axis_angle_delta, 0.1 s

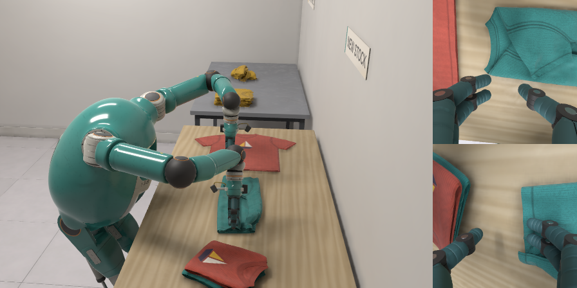R 513 -158 53, 8 -41 -91, -19 89 -42, 58, tips 0 -38 145, 12 37 146, -12 37 146. L 414 229 131, -1 1 -100, 22 -98 -1, 35, tips 0 26 145, 12 -26 146, -12 -26 147. Base. Camera 791 -1546 945, -22 89 -39, 97 24 1

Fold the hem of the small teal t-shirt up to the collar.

right position: -0.5 0.0 0.7; rotation: 0.98 0.20 0.00 2.5; gripper: 4.8; thumb: 0.0 0.4 0.0; index: 0.0 -0.5 0.0; middle: 0.0 -0.4 0.0
left position: 1.7 -1.0 -0.2; rotation: 0.00 0.00 -1.00 0.5; gripper: 4.0; thumb: 0.0 0.2 0.1; index: 0.0 -0.2 0.1; middle: 0.0 -0.2 0.0
base: 0.0 0.0 0.0
